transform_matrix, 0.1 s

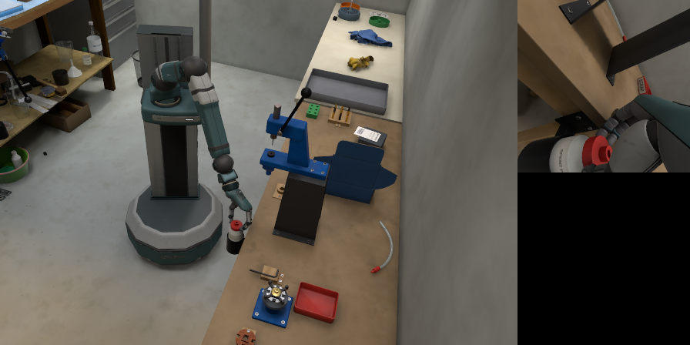R 652 300 0, 31 -19 -93, 62 78 4, 37, tips 15 19 124, 21 70 125, 3 72 125. Base. Camera 1679 179 1169, -74 13 -66, 9 99 9
matrix: -0.723 0.618 0.309 0.652 0.589 0.785 -0.192 0.300 -0.361 0.043 -0.931 0.000; gripper: 0.037; thumb: 0.015 0.019 0.124; index: 0.021 0.070 0.125; middle: 0.003 0.072 0.125
base: 0.000 0.000 0.000

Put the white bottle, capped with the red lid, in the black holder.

matrix: -0.722 0.618 0.310 0.652 0.590 0.785 -0.191 0.300 -0.362 0.045 -0.931 -0.009; gripper: 0.022; thumb: 0.018 0.051 0.115; index: 0.020 0.050 0.119; middle: 0.004 0.061 0.122
